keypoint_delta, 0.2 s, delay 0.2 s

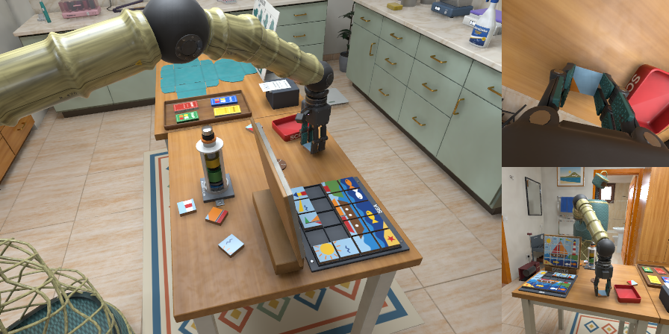R 169 625 876, 0 100 0, -45 0 89, 45. Base. Camera 653, -4 63 77, 100 6 0

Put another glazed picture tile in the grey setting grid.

R498459461493499513509499488 B500500500
